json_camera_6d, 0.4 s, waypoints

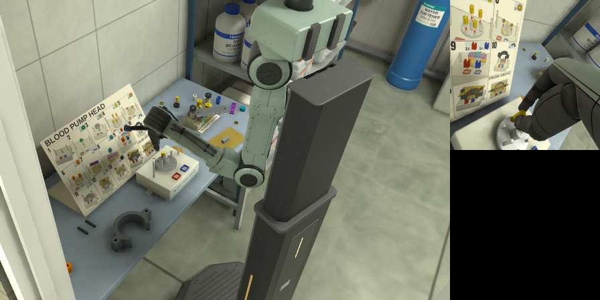R -246 -21 1600, -10 70 71, 3 -71 70, 0, tips 19 43 148, 22 69 150, 8 54 76, -14 52 67. Base. Camera 1257, 10 -73 -68
{"arm": {"position": [-0.246, -0.021, 1.600], "rotation": [-0.995, -0.087, -0.048, 0.028, -0.711, 0.703], "gripper": 0.000, "thumb": [0.019, 0.043, 0.148], "index": [0.022, 0.069, 0.150], "middle": [0.008, 0.054, 0.076], "ring": [-0.014, 0.052, 0.067]}, "base": [0.000, 0.000, 0.000]}

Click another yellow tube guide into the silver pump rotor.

{"arm": {"position": [-0.248, 0.008, 1.624], "rotation": [-0.995, -0.089, -0.052, 0.027, -0.712, 0.702], "gripper": 0.000, "thumb": [0.022, 0.056, 0.144], "index": [0.023, 0.057, 0.145], "middle": [0.008, 0.054, 0.076], "ring": [-0.014, 0.051, 0.068]}, "base": [0.000, 0.000, 0.000]}
